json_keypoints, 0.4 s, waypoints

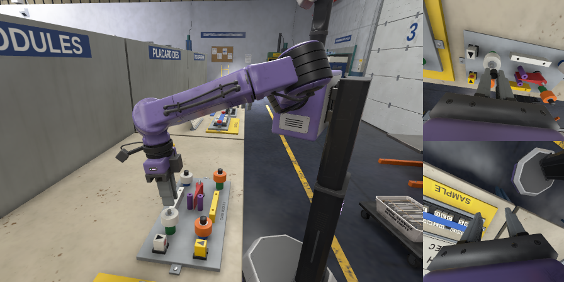R 459 -240 1032, 0 0 -100, -90 43 0, 50. L 187 667 977, -13 -7 -99, 47 -88 1, 16. Base. Camera -170 977 1307, 56 -75 -35, -80 -60 2
{"right": {"points": [459.2, -239.6, 1152.3, 490.7, -254.8, 1032.3, 427.6, -224.3, 1032.4]}, "left": {"points": [202.6, 675.6, 1095.5, 196.0, 650.6, 976.9, 178.7, 682.7, 976.7]}, "base": [0.0, 0.0, 0.000]}

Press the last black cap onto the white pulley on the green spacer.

{"right": {"points": [459.4, -240.1, 1152.1, 490.9, -255.3, 1032.0, 427.8, -224.8, 1032.1]}, "left": {"points": [202.1, 680.8, 1087.3, 191.5, 663.7, 968.6, 182.0, 681.4, 968.6]}}
